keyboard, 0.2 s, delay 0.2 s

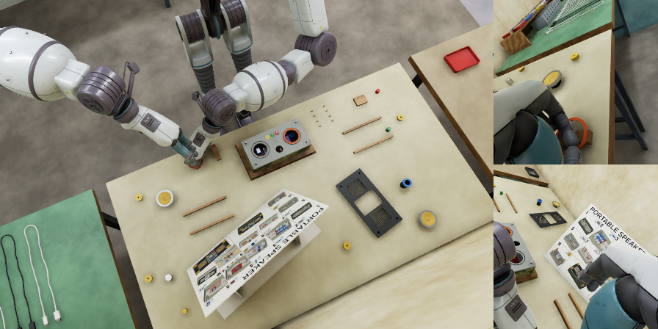R -224 913 362, 0 100 1, 86 0 -51, 119, tips 21 -14 152, 30 130 154, 6 130 155. L -181 1176 416, 0 100 -1, 59 0 81, 0, tips 24 -48 133, 28 -67 135, 9 -54 88. Base. Camera 1185, -1 95 31, 100 1 0

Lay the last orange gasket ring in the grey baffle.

L> d20 r19 w1 q1 thumb 0 1 1 middle 0 0 -2
